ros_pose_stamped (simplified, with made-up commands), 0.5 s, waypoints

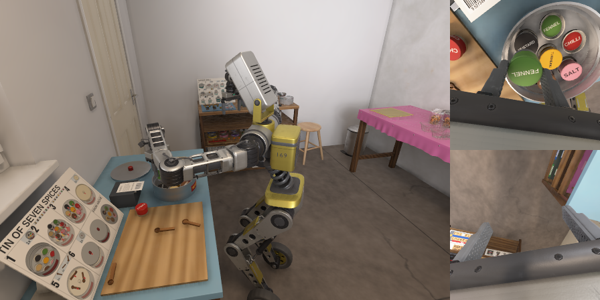R 330 -340 1077, 0 0 -100, 53 85 0, 110. L 466 251 938, -1 0 -100, -21 -98 0, 51. Base. Camera -204 1027 1508, 36 -83 -43, -92 -38 -4
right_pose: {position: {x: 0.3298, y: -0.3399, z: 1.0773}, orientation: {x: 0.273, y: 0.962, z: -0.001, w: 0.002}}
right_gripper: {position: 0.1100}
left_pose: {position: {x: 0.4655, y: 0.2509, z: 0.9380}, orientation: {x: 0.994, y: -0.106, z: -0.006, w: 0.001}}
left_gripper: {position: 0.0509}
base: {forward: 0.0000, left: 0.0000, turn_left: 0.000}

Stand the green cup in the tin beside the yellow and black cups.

right_pose: {position: {x: 0.3298, y: -0.3399, z: 1.0770}, orientation: {x: 0.273, y: 0.962, z: 0.000, w: 0.001}}
left_pose: {position: {x: 0.5134, y: 0.1920, z: 0.9386}, orientation: {x: 0.997, y: -0.072, z: -0.001, w: 0.002}}
left_gripper: {position: 0.0349}
